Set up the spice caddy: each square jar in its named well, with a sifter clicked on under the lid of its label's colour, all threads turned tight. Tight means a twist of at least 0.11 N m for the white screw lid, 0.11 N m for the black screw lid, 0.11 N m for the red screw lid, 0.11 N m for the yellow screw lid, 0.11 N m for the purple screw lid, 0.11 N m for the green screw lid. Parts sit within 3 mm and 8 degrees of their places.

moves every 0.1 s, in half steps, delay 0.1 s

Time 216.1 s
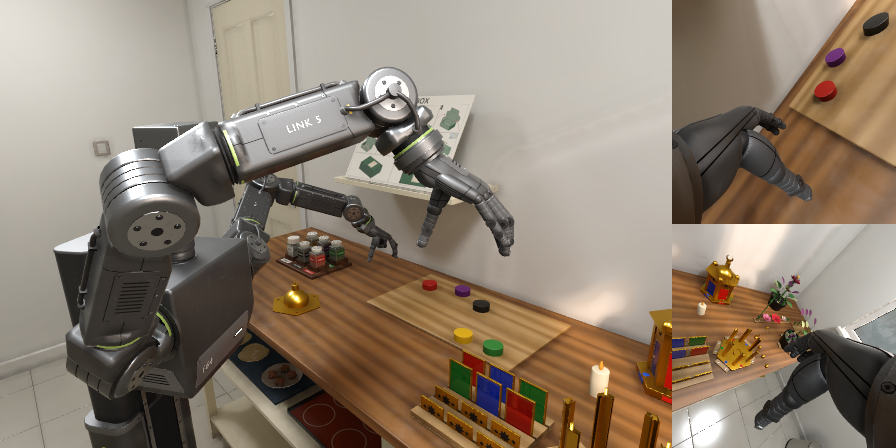C517 R538548383500600500596500471081t513490603i518589604m503590605r489590602l476588586e446527368 L536633590499600501405500468080t512507604i520414605m505414605r492466555l482467549e444566568

L603520405499526499500
L603518405500526497500
L603518405500524497500
L603518405500524497500
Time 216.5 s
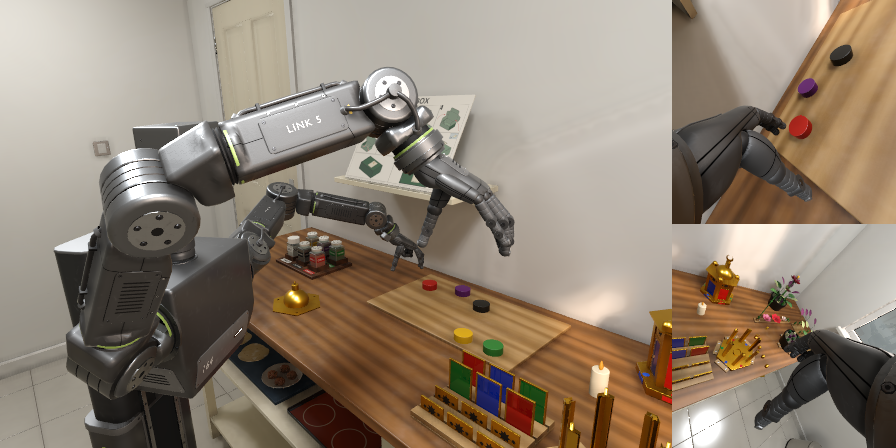C517 R538548383500600500596500471081t513490603i518589604m503590605r489590602l476588586e446527368 L554637574499600500401499483080t512507604i520414605m505414605r492466555l482467549e458577569

L606518405499522499500
L606518405499520499500
L606518405499520499500
L603518405500518497500
